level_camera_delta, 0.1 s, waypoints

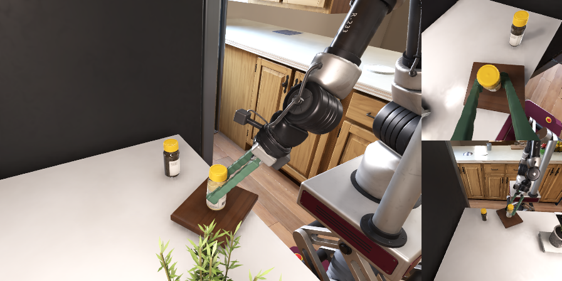R 30 390 439, -57 81 13, 24 0 97, 42. Camera 467, 2 52 85, 100 -4 0

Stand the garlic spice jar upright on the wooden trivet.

R501503500500501499533
